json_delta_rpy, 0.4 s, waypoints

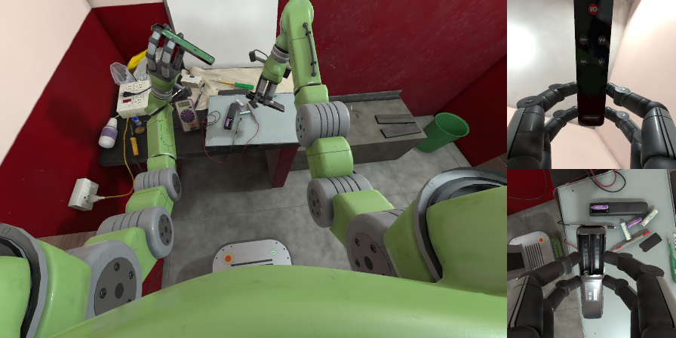R 644 -103 899, -6 35 -94, 97 -22 -14, 26, tips 18 -20 145, 18 21 145, -18 21 146, -18 -21 145. L 636 143 1125, 5 -48 87, 93 -29 -21, 30, tips 18 23 145, 18 -23 145, -18 -23 145, -18 23 145. Camera 98 -8 1388, 46 -6 -89, -12 -99 0

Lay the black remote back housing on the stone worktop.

{"right": {"position": {"x": -26.9, "y": -70.0, "z": -106.4}, "rotation": {"roll": -14.0, "pitch": -3.0, "yaw": 10.5}, "grip": 0.08, "thumb": {"thumb_x": 0.0, "thumb_y": 32.0, "thumb_z": -17.9}, "index": {"index_x": 0.0, "index_y": -45.0, "index_z": -28.0}, "middle": {"middle_x": 0.0, "middle_y": -46.0, "middle_z": -29.0}, "ring": {"ring_x": 0.0, "ring_y": 45.0, "ring_z": -28.0}}, "left": {"position": {"x": 0.3, "y": 0.0, "z": 0.3}, "rotation": {"roll": -0.1, "pitch": 0.0, "yaw": 0.0}, "grip": 0.12, "thumb": {"thumb_x": 0.0, "thumb_y": -33.8, "thumb_z": -17.5}, "index": {"index_x": 0.0, "index_y": 46.2, "index_z": -28.3}, "middle": {"middle_x": 0.0, "middle_y": 46.2, "middle_z": -28.3}, "ring": {"ring_x": 0.0, "ring_y": -45.9, "ring_z": -28.0}}}
